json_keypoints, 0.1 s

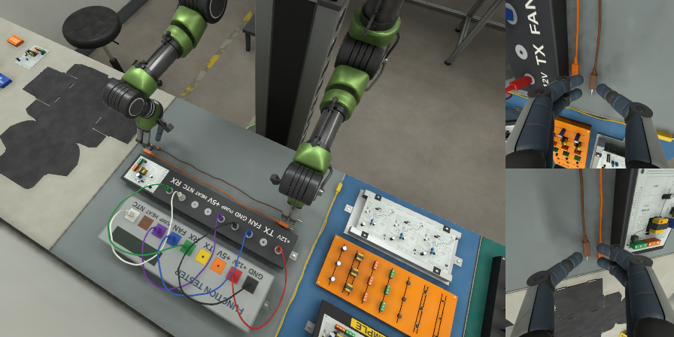R 374 -264 47, 25 -9 -96, 97 3 25, 20, tips 0 -19 145, 12 18 147, -12 18 147. L 376 235 45, 26 4 -97, -97 1 -26, 19, tips 0 19 145, 12 -17 147, -12 -18 147. Base. Camera 612 238 796, -37 -21 -91, -47 88 -1
{"right": {"points": [344.3, -254.2, 162.5, 354.9, -264.9, 41.8, 393.5, -263.8, 51.7], "thumb": [0.0, -19.0, 145.4], "index": [11.5, 18.1, 146.8], "middle": [-11.5, 17.9, 146.7]}, "left": {"points": [345.3, 230.6, 160.8, 357.0, 235.5, 39.9, 395.1, 235.1, 50.0], "thumb": [0.0, 18.6, 145.2], "index": [11.5, -17.5, 147.0], "middle": [-11.5, -18.2, 146.9]}, "base": [0.0, 0.0, 0.000]}

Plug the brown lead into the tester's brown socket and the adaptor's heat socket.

{"right": {"points": [357.0, -252.9, 158.4, 357.3, -263.6, 37.2, 396.7, -263.5, 43.9], "index": [11.5, 17.7, 146.7], "middle": [-11.5, 17.7, 146.6]}, "left": {"points": [357.1, 226.8, 156.9, 358.5, 236.0, 35.7, 397.1, 235.6, 42.5], "thumb": [0.0, 18.0, 145.1], "index": [11.5, -17.0, 147.0], "middle": [-11.5, -17.7, 146.4]}, "base": [0.0, -0.1, 0.000]}
